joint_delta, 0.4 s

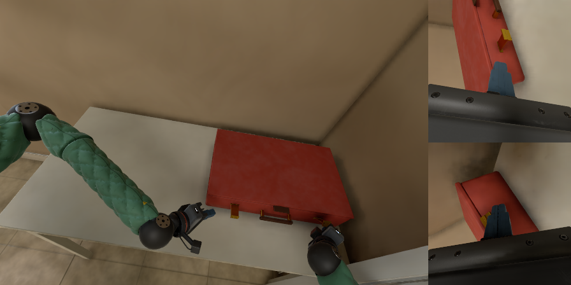R joints 116 91 -134 112 -154 50 -9, 710 -725 91, 71 -40 -59, -51 29 -81, 0. L joints 86 10 -101 120 21 -68 -4, 606 -300 141, 63 -57 -52, -38 35 -85, 0. Torso joints 606. Base. Camera 357 -304 799, 64 10 -76, 30 -95 12

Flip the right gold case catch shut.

R500488505493509503500505 L500500500500500500500501 B500500500
